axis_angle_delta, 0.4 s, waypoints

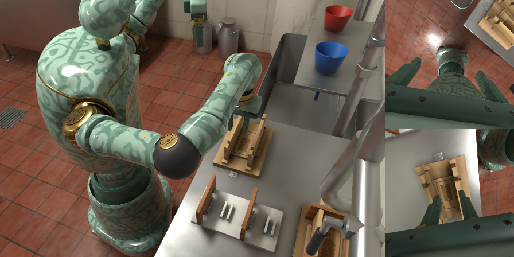R 504 -159 134, 0 0 -100, -93 38 0, 36. L 397 112 299, 0 0 -100, 0 -100 0, 110. Base. Camera 419 -761 758, -6 69 -72, 100 2 -6

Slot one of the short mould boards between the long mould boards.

right position: 1.0 -16.6 0.1; rotation: -0.95 0.27 0.16 0.4
left position: 0.0 -0.1 0.0; rotation: 0.81 -0.58 -0.12 0.1
base: 0.0 0.0 0.0
